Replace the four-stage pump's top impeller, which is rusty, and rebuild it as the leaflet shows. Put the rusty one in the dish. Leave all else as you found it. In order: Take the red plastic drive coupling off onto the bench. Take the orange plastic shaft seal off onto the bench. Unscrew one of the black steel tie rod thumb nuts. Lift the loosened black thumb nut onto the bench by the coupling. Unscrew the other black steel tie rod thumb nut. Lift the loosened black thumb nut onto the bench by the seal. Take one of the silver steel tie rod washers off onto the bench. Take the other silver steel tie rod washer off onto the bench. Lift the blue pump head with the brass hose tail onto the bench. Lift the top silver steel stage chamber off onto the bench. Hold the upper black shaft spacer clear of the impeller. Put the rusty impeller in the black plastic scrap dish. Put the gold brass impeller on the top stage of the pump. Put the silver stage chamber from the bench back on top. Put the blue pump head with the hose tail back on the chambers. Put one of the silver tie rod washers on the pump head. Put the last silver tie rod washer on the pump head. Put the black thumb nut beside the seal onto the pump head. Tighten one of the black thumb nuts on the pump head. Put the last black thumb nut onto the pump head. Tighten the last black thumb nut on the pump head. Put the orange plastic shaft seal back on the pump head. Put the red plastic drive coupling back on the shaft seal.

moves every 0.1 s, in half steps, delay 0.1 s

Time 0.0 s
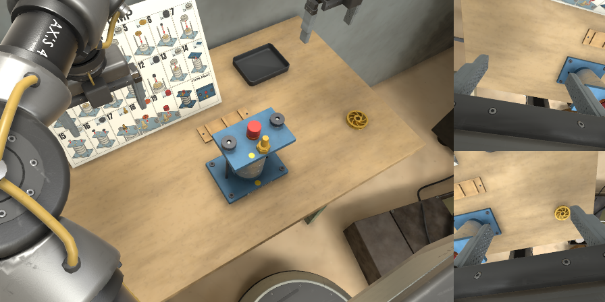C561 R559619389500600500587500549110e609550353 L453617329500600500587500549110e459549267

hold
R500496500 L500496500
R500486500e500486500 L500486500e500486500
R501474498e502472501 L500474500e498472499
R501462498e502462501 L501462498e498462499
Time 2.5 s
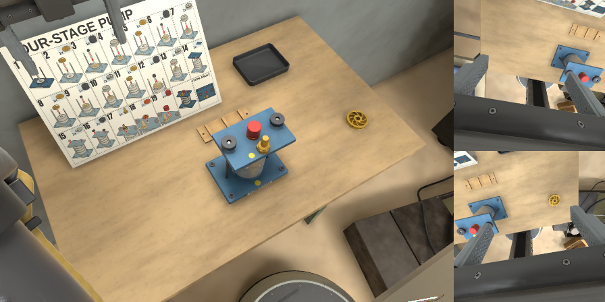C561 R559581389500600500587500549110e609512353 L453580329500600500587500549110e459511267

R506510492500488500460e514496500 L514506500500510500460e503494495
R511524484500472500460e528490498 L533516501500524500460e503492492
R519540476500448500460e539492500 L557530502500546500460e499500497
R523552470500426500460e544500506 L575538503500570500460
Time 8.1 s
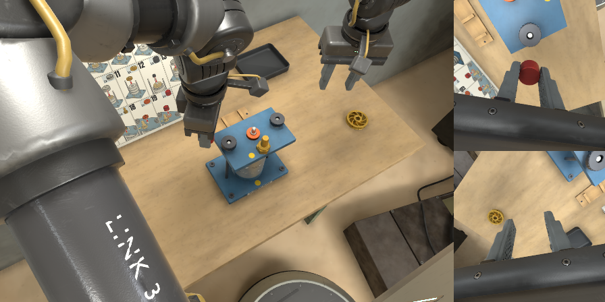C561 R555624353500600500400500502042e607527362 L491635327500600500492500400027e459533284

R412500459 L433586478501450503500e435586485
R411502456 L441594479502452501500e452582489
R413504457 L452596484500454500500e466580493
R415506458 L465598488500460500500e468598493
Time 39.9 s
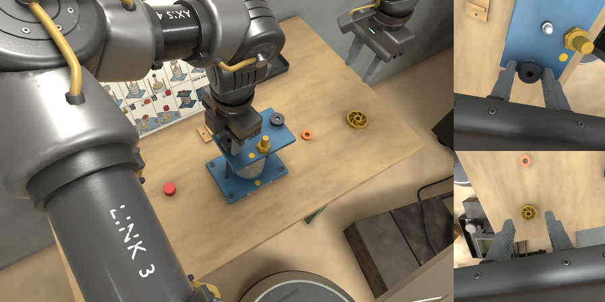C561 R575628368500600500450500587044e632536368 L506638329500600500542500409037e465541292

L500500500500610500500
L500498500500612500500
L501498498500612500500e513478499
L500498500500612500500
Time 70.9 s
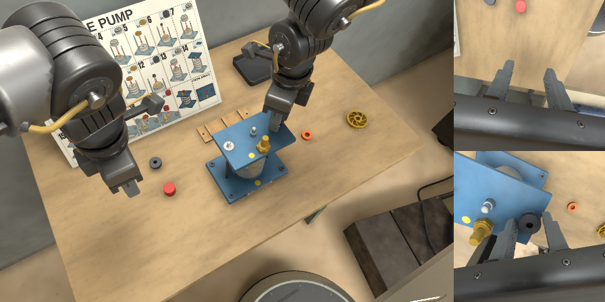C561 R531638343500600500542500591037e585548362 L462628304500600500550500413044e432538255

R500500500500498500481
hold
hold
hold
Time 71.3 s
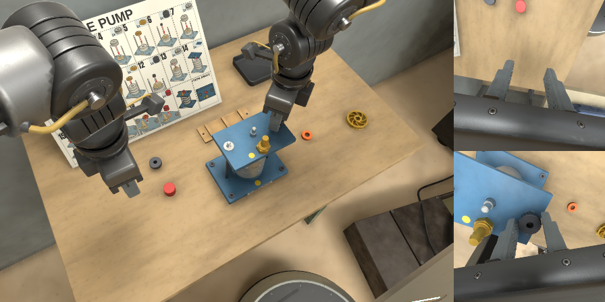C561 R531638343500600500541500591029e585548362 L462628304500600500550500413044e432538255

R498500499500498500500
R498500499500466500500e498488496
R498500499500424500500
R498500499500402500500
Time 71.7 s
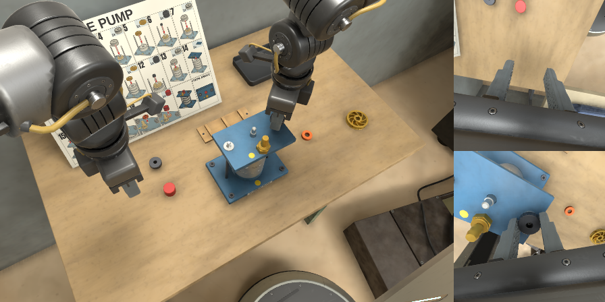C561 R531638343500600500516500599029e585546361 L462628304500600500550500413044e432538255

R498500499500396500500e497480493
R498500499500396500500
R499500497500396500500
R499500497500396500500e497478491
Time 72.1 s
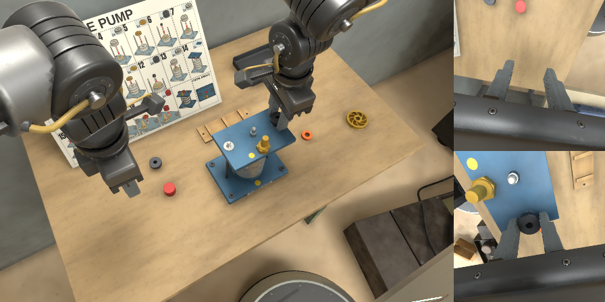C561 R531638343500600500451500587029e584543360 L462628304500600500550500413044e432538255

R499500497500394500500
R499500497500394500500
R499500497500394500500
R499500497500396500500e493478488
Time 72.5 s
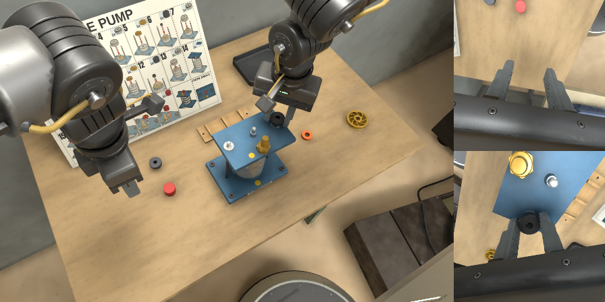C561 R531638343500600500402500518029e583538358 L462628304500600500550500413044e432538255

R499500497500396500500
R499500497500396500500
R499500497500394500500
R499500497500396500500e493478485
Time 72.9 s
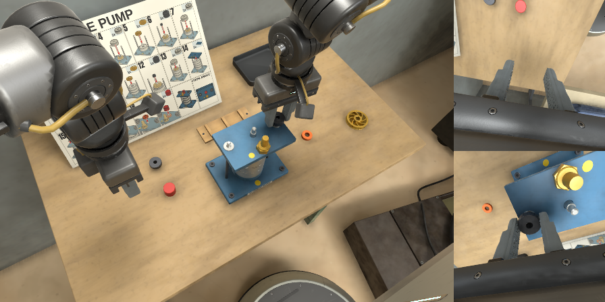C561 R531638343500600500412500452029e582535356 L462628304500600500550500413044e432538255

R499500497500396500500
R499500497500394500500
R499500497500394500500
R499500497500396500500e498498499
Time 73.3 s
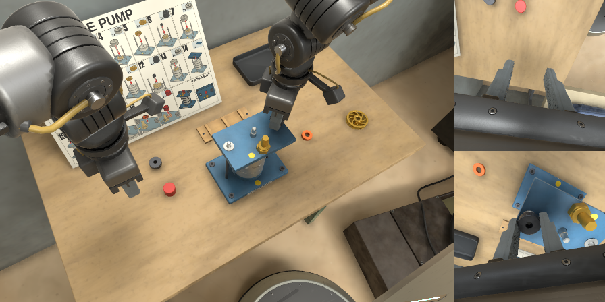C561 R531638343500600500481500402029e580530353 L462628304500600500550500413044e432538255

R499500497500396500500
R499500497500396500500e502500501
R499500497500396500500
R499500497500396500500
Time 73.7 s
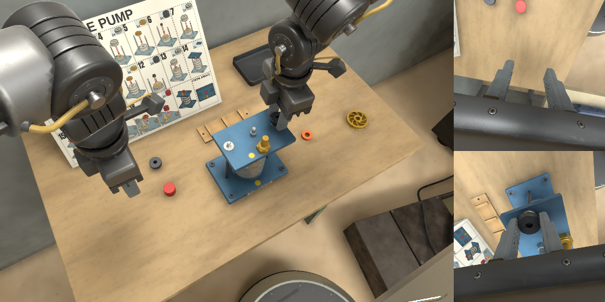C561 R531638343500600500546500411029e580530353 L462628304500600500550500413044e432538255

R499500497500396500500e502504504
R500500500500398500500
R498500499500396500500e502500501
R498500499500396500500e502502504
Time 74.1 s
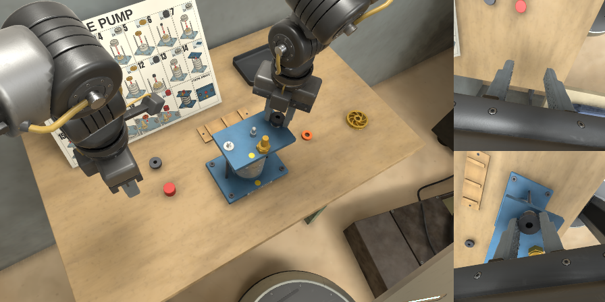C561 R531638343500600500595500469029e580529352 L462628304500600500550500413044e432538255

R498500499500398500500
R498500499500430500500
R498500499500470500500
hold
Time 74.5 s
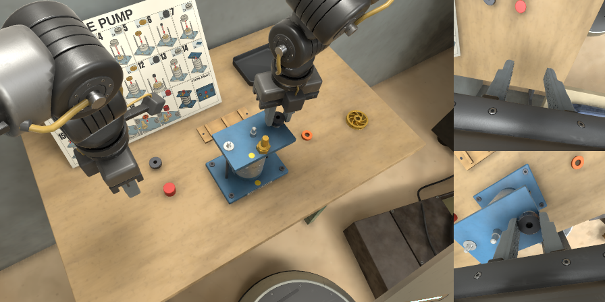C561 R531638343500600500596500528029e580529352 L462628304500600500550500413044e432538255

hold
R498500499500502500515
R498500499500502500508
hold
hold
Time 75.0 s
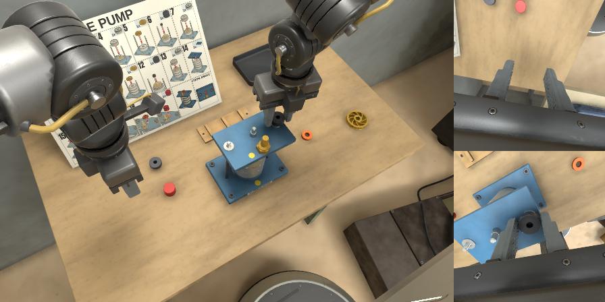C561 R531638343500600500596500529038e580529352 L462628304500600500550500413044e432538255

R502498501500504500500
R502498501499536502500
R502500501499576502500
R502502501500598500500
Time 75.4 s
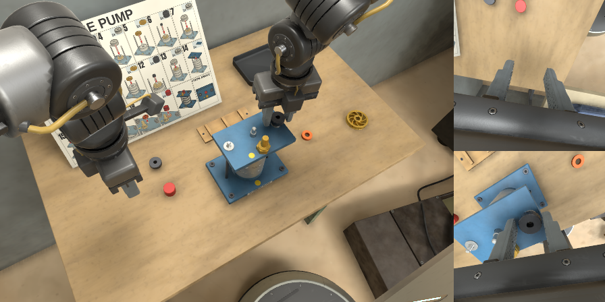C561 R531637343500600500598500518037e580529352 L462628304500600500550500413044e432538255

R500500500500602500500
R501500498500604500500
R501500498500606500500e504514508
R500500500500606500500
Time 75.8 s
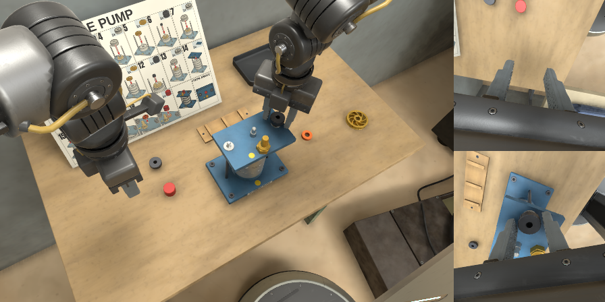C561 R531638343500600500579500439037e582534356 L462628304500600500550500413044e432538255

R500500500500604500500
R500500500500602500500
R500500500500604500500
R500500500500606500500
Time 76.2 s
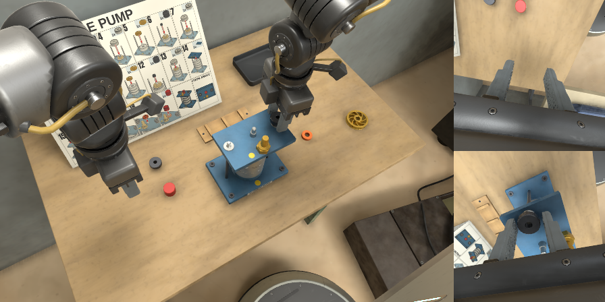C561 R531638343500600500523500403037e583537358 L462628304500600500550500413044e432538255

R500500500500604500500e504514508
R501500498500602500500
R500498500500604500500
R500500500500604500500
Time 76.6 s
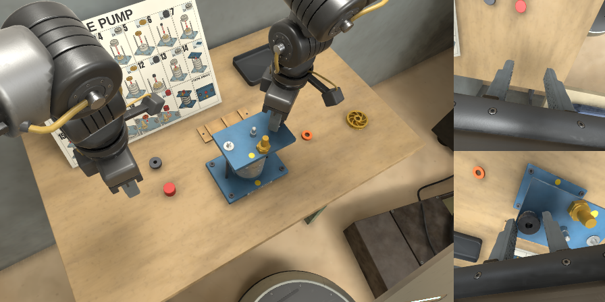C561 R531638343500600500448500414037e584541360 L462628304500600500550500413044e432538255

R500500500500604500500
R500500500500604500500e503516507
R500500500500604500500e498498499
R501500498500606500500e498492496
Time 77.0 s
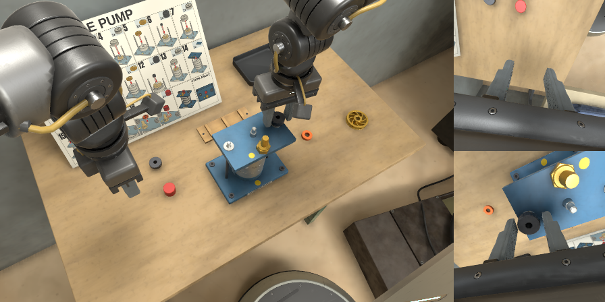C561 R531638343500600500403500475037e585546361 L462628304500600500550500413044e432538255

R501500498500604500500
R500500500500604500500e500498500
R500500500500604500500e499490497
R500500500500604500500
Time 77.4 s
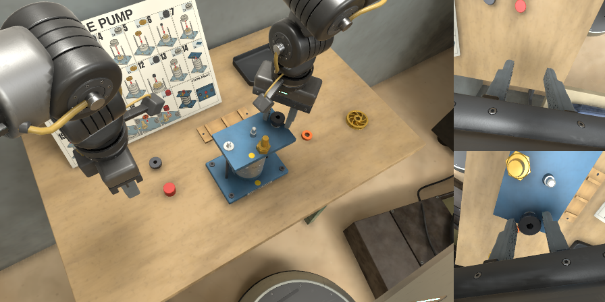C561 R531638343500600500413500550037e585545361 L462628304500600500550500413044e432538255

R501500498500604500500e501508503
R500500500500606500500e500496500
R500500500500606500500
R500500500500604500500e502510504
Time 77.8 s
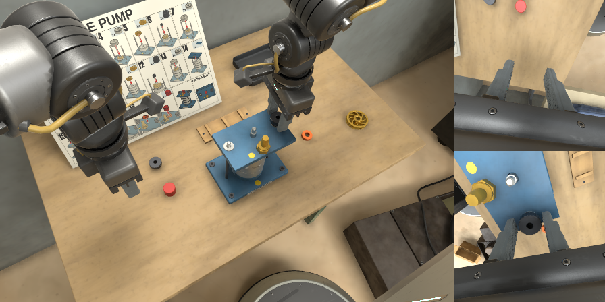C561 R531638343500600500473500596037e585545361 L462628304500600500550500413044e432538255

R500500500499602502500e501494498
R500500500499568502500
R501498498500528500500
hold
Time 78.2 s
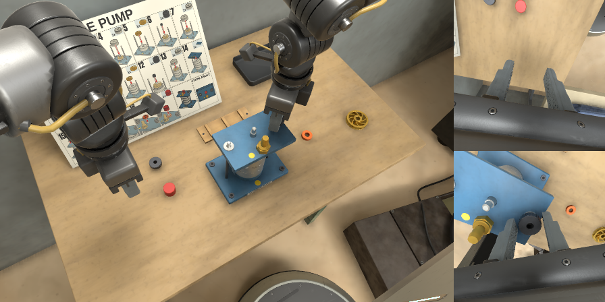C561 R531638343499600500539500592037e585545361 L462628304500600500550500413044e432538255

hold
R502500501500500500481
hold
R500500500
hold
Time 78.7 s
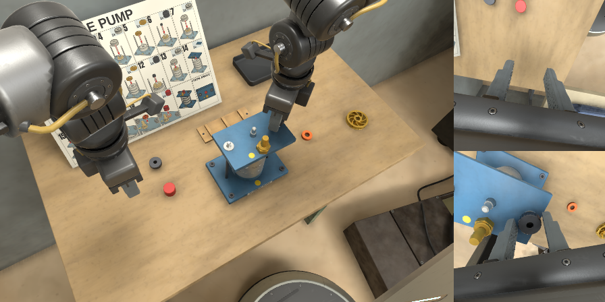C561 R531638343500600500542500591031e585545361 L462628304500600500550500413044e432538255

R498500499500496500500
R498500499500464500500e498490496
R498500499500424500500
R498500499500402500500
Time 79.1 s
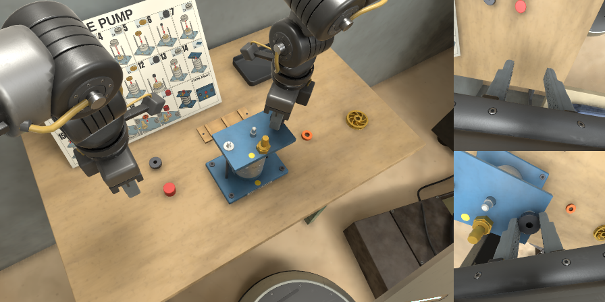C561 R531638343500600500532500595028e585544361 L462628304500600500550500413044e432538255

R498500499500398500500e495478489
R499500497500394500500
R499500497500396500500
R499500497500396500500
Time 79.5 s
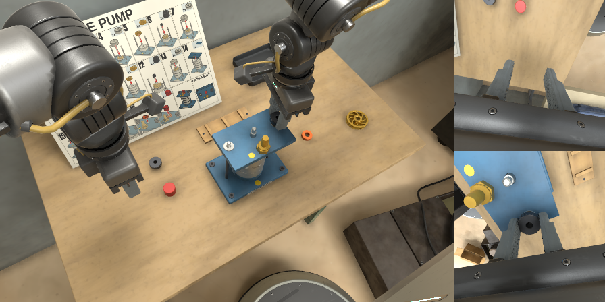C561 R531638343499600500459500591028e584540359 L462628304500600500550500413044e432538255

R499500497500396500500e492478487
R499500497500396500500
R499500497500394500500
R499500497500394500500
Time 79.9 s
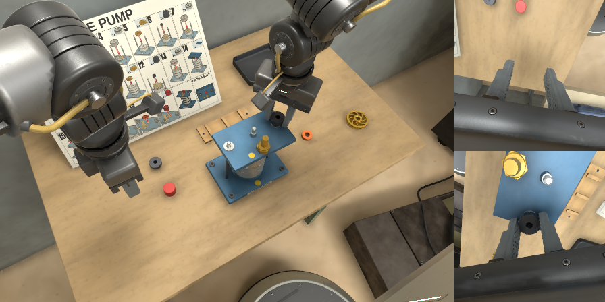C561 R531638343500600500407500537028e583536357 L462628304500600500550500413044e432538255

R499500497500396500500e491476484
R499500497500396500500
R499500497502396501500
R499500497502396501500
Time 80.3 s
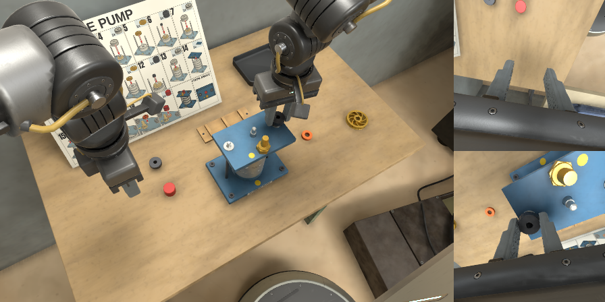C561 R531638343500600500408500461028e581532354 L462628304500600500550500413044e432538255

R499500497500396500500e496494495
R499500497500396500500
R499500497500396500500
R499500497500396500500e501504503
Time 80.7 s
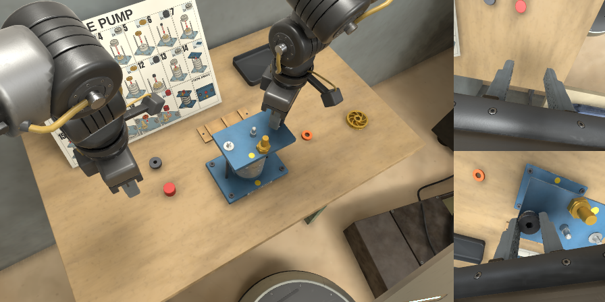C561 R531638343500600500471500404028e580529352 L462628304500600500550500413044e432538255

R499500497500396500500
R499500497500394500500e500500500
R499500497500394500500e501504503
R499500497500396500500
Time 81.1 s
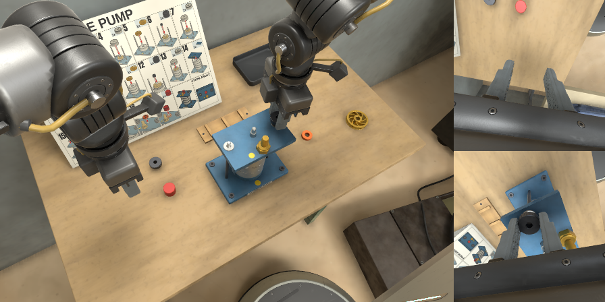C561 R531637343500600500537500407028e580529352 L462628304500600500550500413044e432538255

R499500497500396500500e502502501
R499500497500396500500
R500500500500396500500
R500500500500396500500
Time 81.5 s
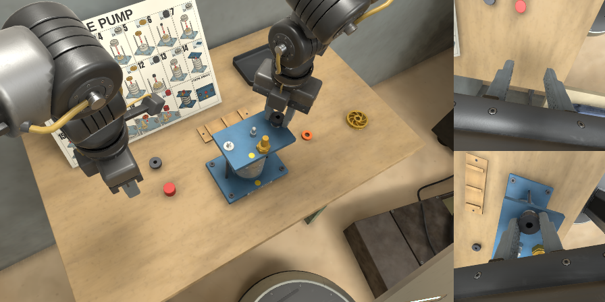C561 R531637343500600500591500459028e580529352 L462628304500600500550500413044e432538255

R500500500500398500500
R500498500500430500500
R500496500
hold
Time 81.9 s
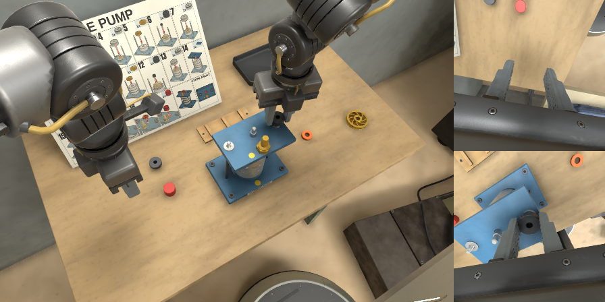C561 R531637343500600500597500526028e579526350 L462628304500600500550500413044e432538255

R500498500500500500500
hold
hold
R500486500 L500500500500500500492
R500470500
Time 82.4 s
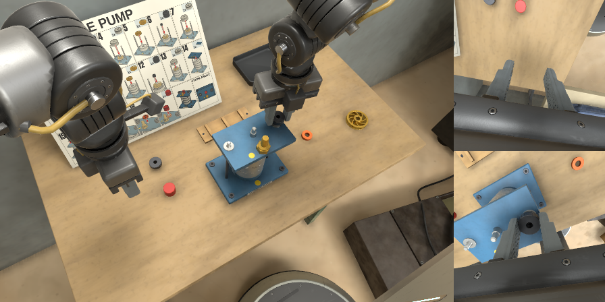C561 R531637343500600500596500528028e579525349 L462628304500600500550500413044e432538255

R501456498
R505450496500506500500 L503498499
R522462500500540500500 L513498506
R542482502500580500500 L525496513
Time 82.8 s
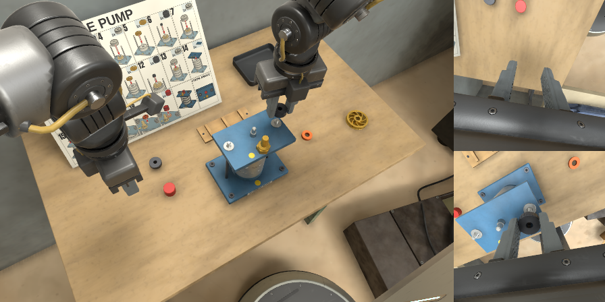C561 R531629343500600500596500527028e582520348 L462628304500600500550500413036e432538255

R551510503499602502500 L545494526
R553532505499610502500e534526535 L562492537
R545540504500612500500e523532530 L574492544
R538540502498614499500e518536530 L579494544
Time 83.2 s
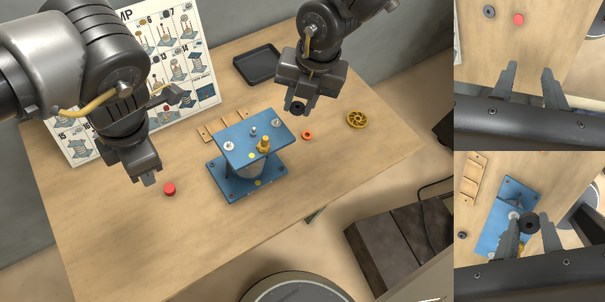C561 R541630343499600500592501460028e591522354 L471627309500600500549500413036e437537262

R534536499500612500500e520536528 L580494545
R533536498500614500500e519534525 L582496547
R532538500500614500500 L582498547
R530538502500614500500 L582502547
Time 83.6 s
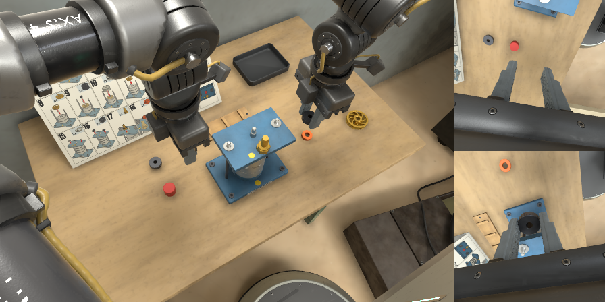C561 R549638343500600500531500405028e595530360 L488626319500600500550500413036e449536277

R528536502500614500500 L577514543
R528536502500614500500e516536519 L567530536e557518551
R527538499500614500500e515534517 L539550522
R527538499500614500500e515540517 L513564506
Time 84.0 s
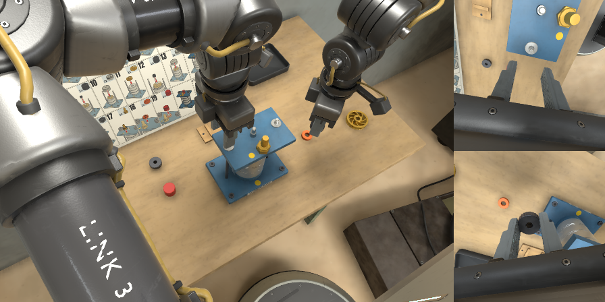C561 R555646344500600500449500414028e599538365 L504629328500600500550500413036e462538289

R524540500500614500500e518538517 L500556500
R524542500500614500500 L498542499
R526542501500612500500 L500520500
R529544500500614500500
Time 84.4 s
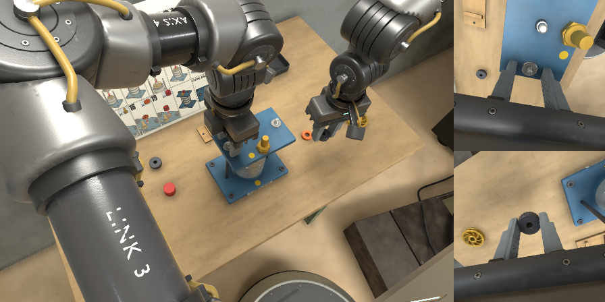C561 R560655344500600500402500481028e602547368 L506640329500600500550500413036e463546293

R529552500500614500500e531572519
R526556501500610500500e530572516
R521560502500600500500
R514560500500586500500 L498500499
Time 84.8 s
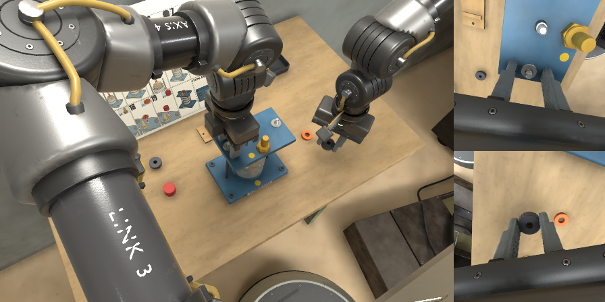C561 R566666344500600500420500560028e608561372 L506641329500600500550500413036e463546293

R508554498500552500500
R504542498
R501530498
R500520500500500500500
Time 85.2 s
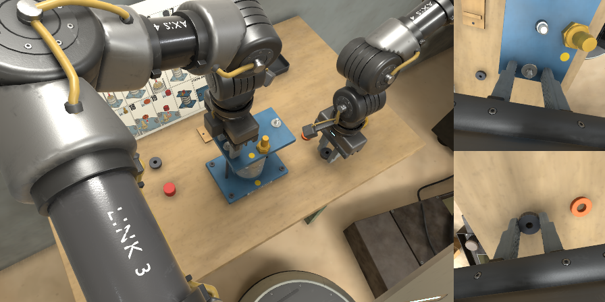C561 R569678344500600500450500587028e609574372 L506641329500600500550500413036e463546293

hold
R500502500
hold
hold
R500500500
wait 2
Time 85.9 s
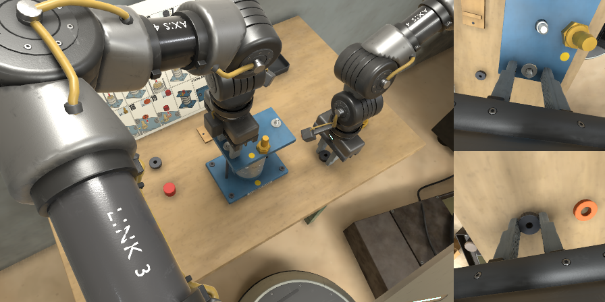C561 R569680344500600500450500587028e609574372 L506641329500600500550500413036e463546293

hold
R500500500500500500516 L500500500500500500474
hold
hold
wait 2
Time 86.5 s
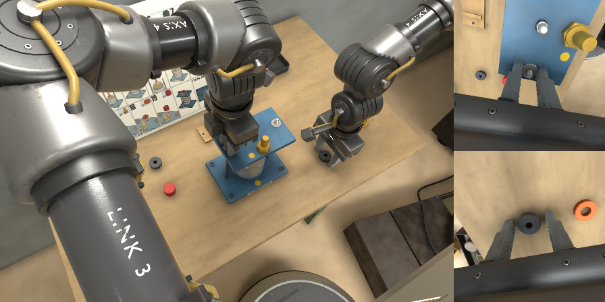C561 R569680344500600500450500587044e609574372 L506641329500600500550500413021e463546293

hold
R500492500 L500494500
R500472500 L500476500
R497448498 L500456500
R492426497 L501442498
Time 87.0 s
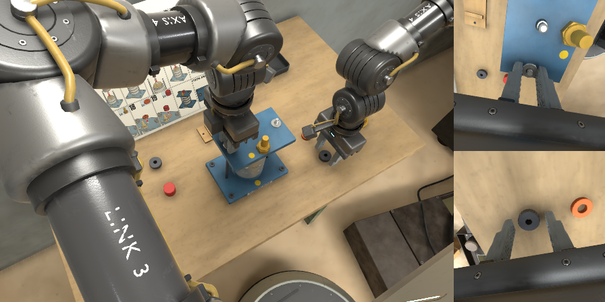C561 R568674344500600500450500587044e610570372 L506636329500600500550500413021e463543292

R481412499 L493450488
R470408498e484422491 L476480464
R456410497e471422485 L462516442
R445414496e466430482 L454546429
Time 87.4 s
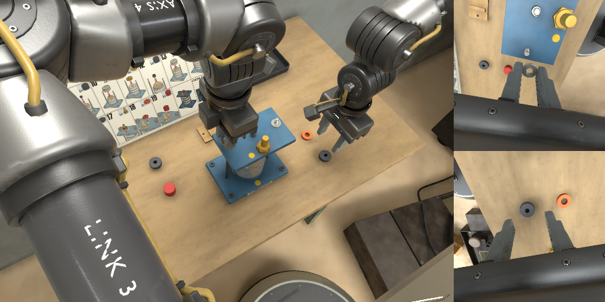C561 R563655344499600500450500587044e607554371 L502631322500600501550501413021e457540286

R439418497e461438478 L454564429
R436424497e459440474 L459576436
R431428499e456448472 L463580441
R426434498e453454470 L466582443
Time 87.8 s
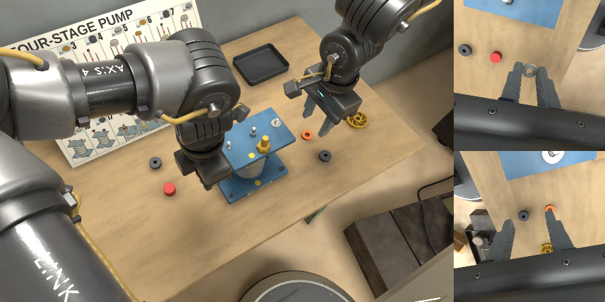C561 R551640344500600500450500587044e601544367 L494645310500600500550500413021e448547281

R422442497 L469586450
R420460496 L472592456e475566483
R432490497 L477592467e483570486
R464532500e472508488 L488586479e491568492
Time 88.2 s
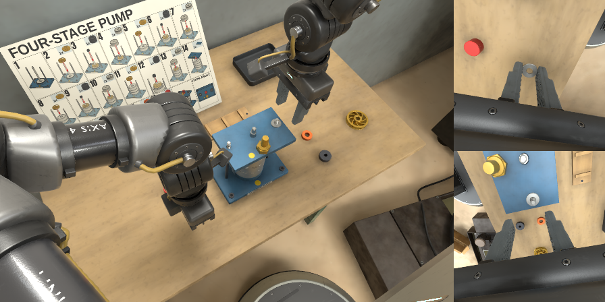C561 R534629343500600500450500587044e590536361 L487664300500600500550500413021e441562277

R492558502e481544506 L495574489
R503552502e491546513 L499554497
R504538501 L500540500
L501528498500502500500
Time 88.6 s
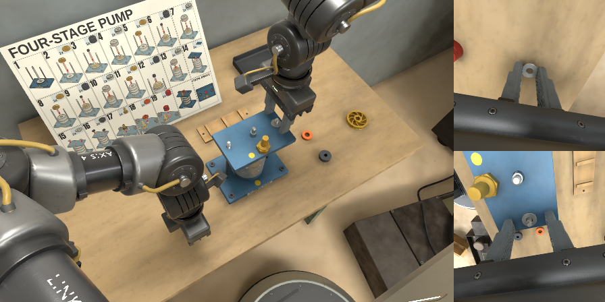C561 R531640343500600500450500587044e584544360 L486679298500600500549500413021e440576276

L499516497
L498506499500500500500
L500502500
hold
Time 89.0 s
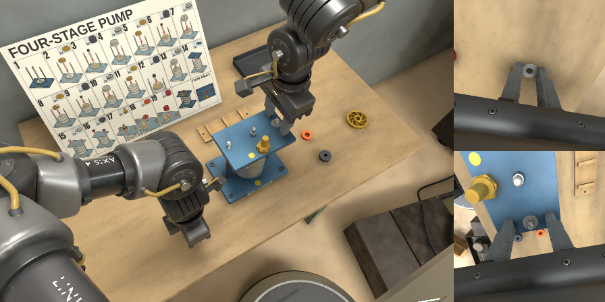C561 R531641343500600500450500587044e584544360 L486681297500600500549500413021e440577276

hold
R500502500500500500466 L500502500500500500540
L500502500500500500540
R500500500 L500502500500500500540
L500502500500500500540
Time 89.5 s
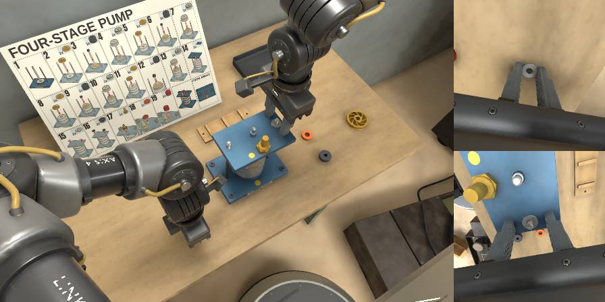C561 R531641343500600500450500587030e584544360 L486681298500600500549500413030e440577276

L501502498500500500540
L500502500500500500540
L500502500500500500540
L500502500500500500529
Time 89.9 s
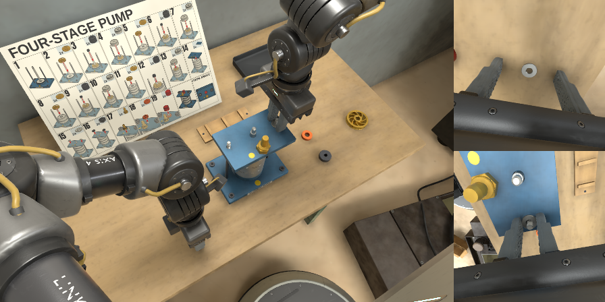C561 R531641343500600500450500587021e584544360 L486681297500600500549500413081e440577276

hold
hold
R500494500 L500500500
R500476500 L500490500
